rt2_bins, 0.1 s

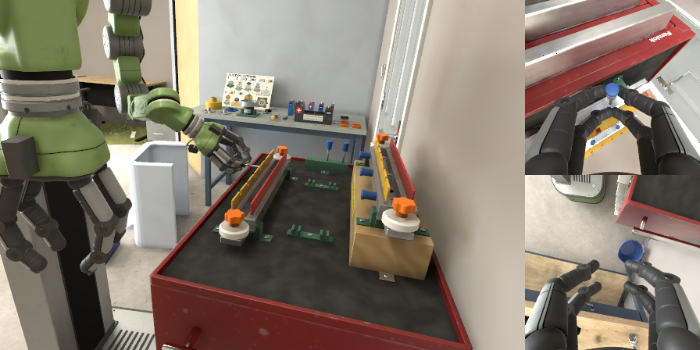R 356 -518 1101, 0 0 -100, 99 14 0, 35, tips 19 -26 147, 18 26 147, -18 25 147, -18 -25 147. L 443 63 1010, 77 24 -59, 12 86 50, 8, tips 18 11 145, 18 -13 145, -18 -5 145, -18 5 145. Base. Camera 583 -791 1315, -9 92 -37, 99 12 5

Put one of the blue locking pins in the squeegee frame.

0 128 128 128 128 128 128 183 128 128 128 128 128 128 128 128 128 128 128 128 128 128 128 128 128 128 255 128 128 128 128 128 128 128 128 128 128 128 128 128 128 128
